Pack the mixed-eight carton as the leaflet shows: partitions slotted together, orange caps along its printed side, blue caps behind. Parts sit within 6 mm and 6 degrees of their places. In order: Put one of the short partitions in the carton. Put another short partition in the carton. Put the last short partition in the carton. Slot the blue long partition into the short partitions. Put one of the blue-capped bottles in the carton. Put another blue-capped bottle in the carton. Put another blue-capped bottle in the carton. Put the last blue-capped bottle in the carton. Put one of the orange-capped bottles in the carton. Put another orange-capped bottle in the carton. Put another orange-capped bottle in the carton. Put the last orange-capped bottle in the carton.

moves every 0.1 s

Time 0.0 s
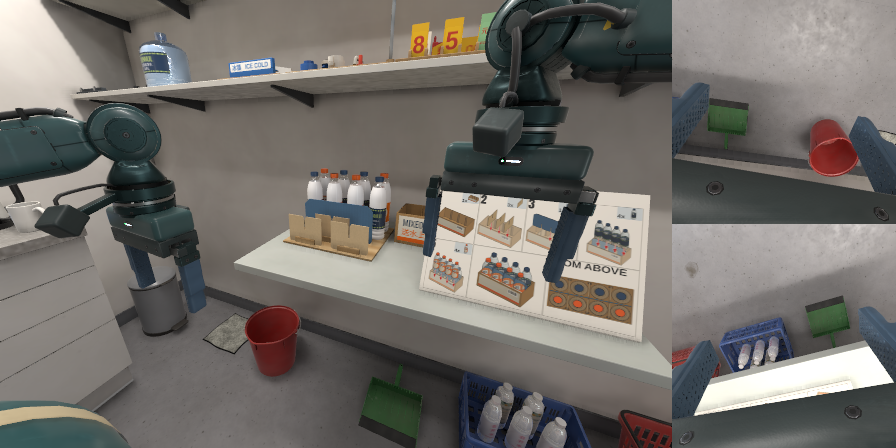C521 R543536314501600500412501547110e585495253 L443555327500600501412499547110e386516280 E528521

hold
R505500495500501500500
R513500488500503501500
R520500481501505501500
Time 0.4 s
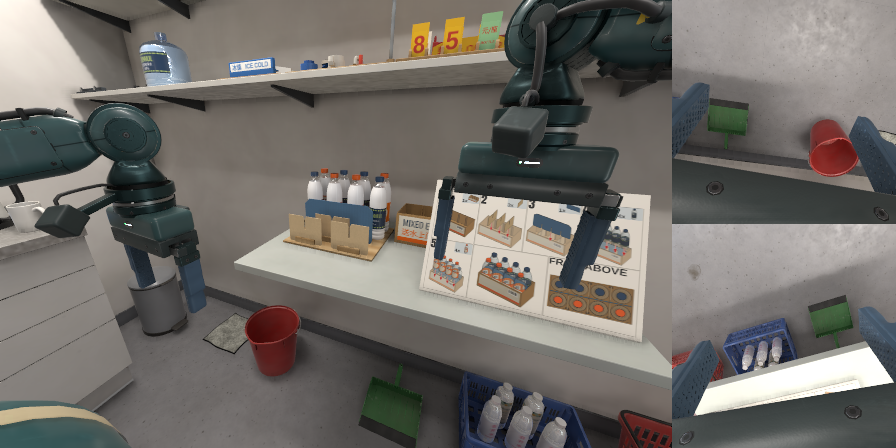C521 R547536311500600500413500549110e588494251 L443555327500600501412499547110e386516280 E528521

R523500476500506500500
R524500472500507500500
R526500468500508500500e525498468
R526500466500508500500e524498465
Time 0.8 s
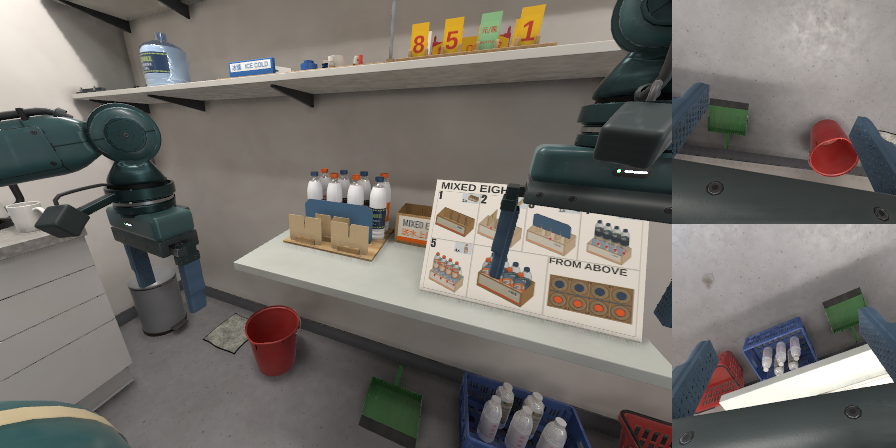C521 R557536298500600501419499558110e599494239 L443555327500600501412499547110e385516280 E528521

R524500464499508500500e523501465
R521500466499508500500e520503468
R518500468499507500500e517504470
R513500472499506500500e513504474
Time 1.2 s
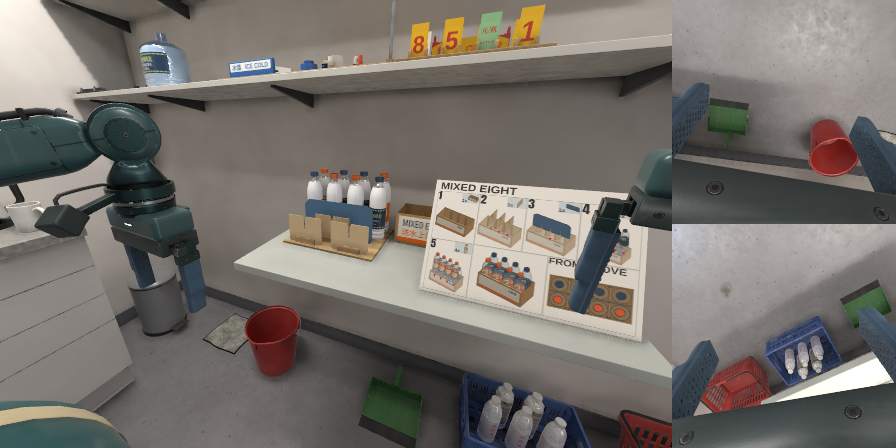C521 R566536284500600500426500567110e608495225 L443555327500600501412499547110e386516280 E528521

R510500476500505500500e511504477
R507500484500503500500
R504500493
hold
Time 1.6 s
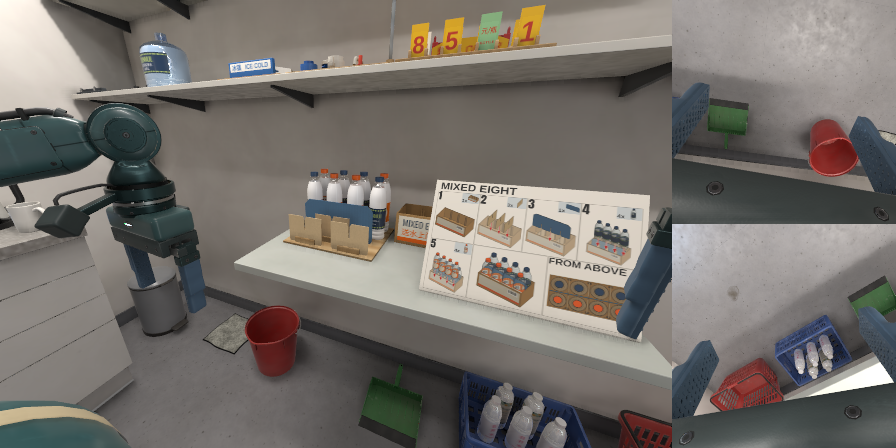C521 R568536279500600500428499570110e612496218 L443555327500600501412499547110e386516280 E528521

R500500500
hold
R500498500 L500498500
R500493500e499492500 L500493500e500493500
R500486500e499485500 L500487500e500486500
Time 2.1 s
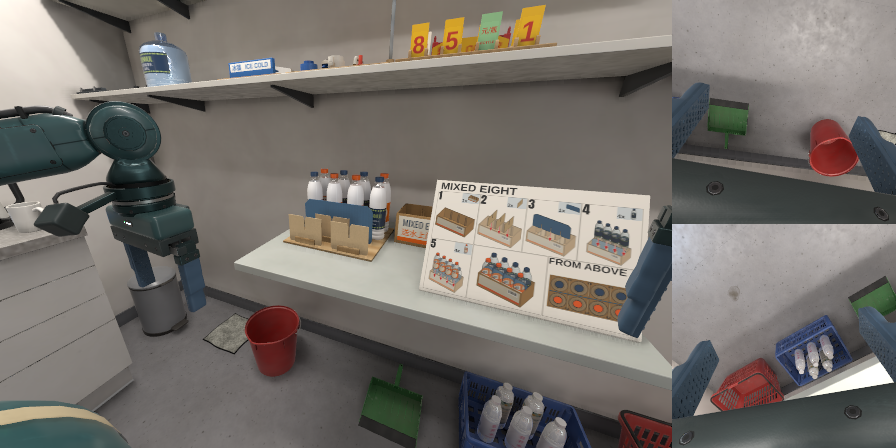C521 R568536278500600500428500570110e611496218 L443554327500600501412499547110e386516280 E528521

R500480500e500480501 L500480500e500480500
R500476500e499478501 L500475500e501477500
R500474500e499477501 L500474500e501476500
R500475500e499477501 L500475500e501477500
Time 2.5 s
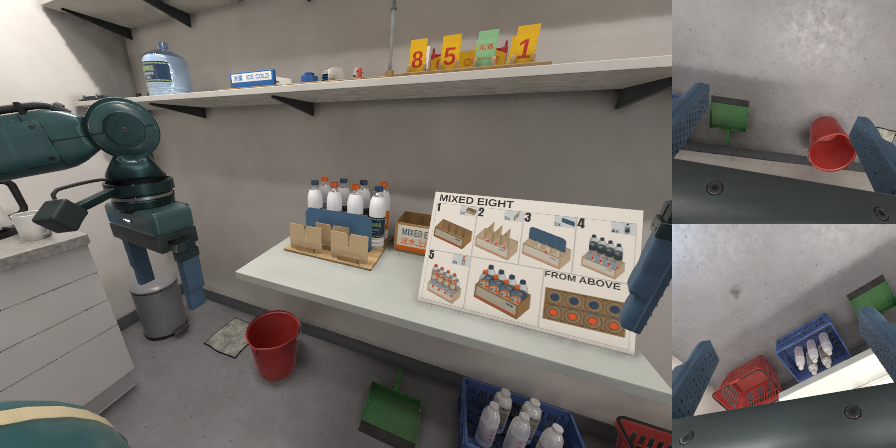C521 R568535278500600500428500570110e611496218 L443553327500600501412499547110e386515280 E528521

R500478500e499478501 L500478500e500478500
R500479500e500478500 L500479500e500479500
R499479500e500478500 L500479500e500479500
R500479500e500478500 L500479500e500479500
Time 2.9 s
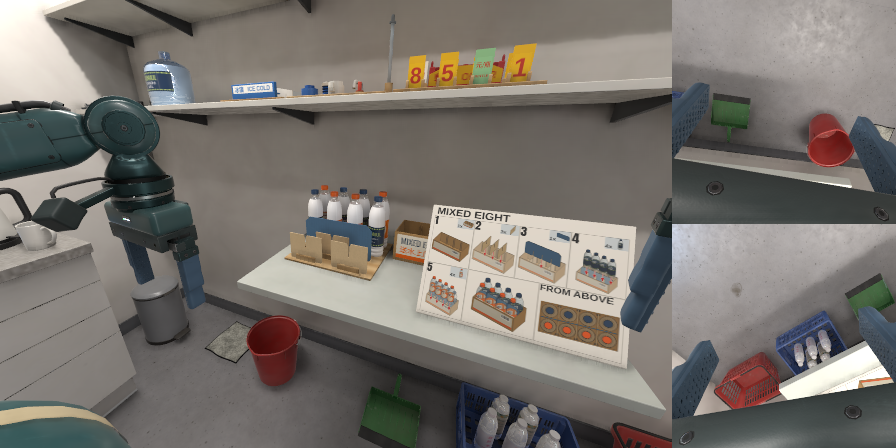C521 R568534279500600500428500570110e611496218 L443553327500600501412499547110e386515280 E528521

R500479500e500479500 L500479500e500478500
R500478500e500479501 L500478500e500478500
R500479500e500478501 L500479500e500478500
R500480500e500478500 L500479500e500479500
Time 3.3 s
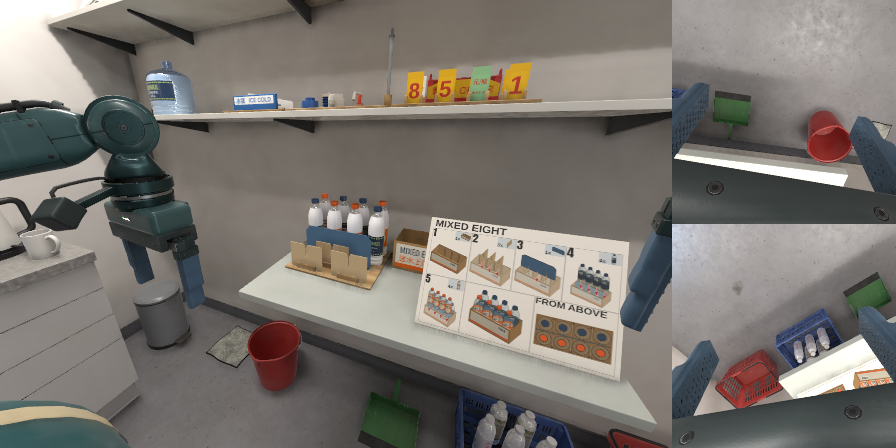C521 R568535279500600500428500570110e611496218 L443553327500600501412499547110e386515280 E528521

R500480500e500479500 L500480500e500479500
R500483500e501480500 L500483500e499481500
R500489500e501485500 L500490500e499486501
L500496500
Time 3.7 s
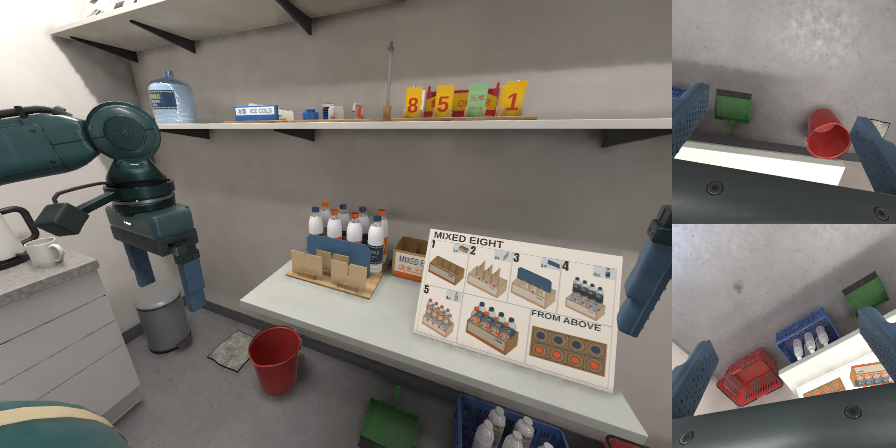C521 R568536279500600500428500570110e612496218 L443555327500600501412499547110e386516280 E528521

hold
hold
hold
hold
B501500500
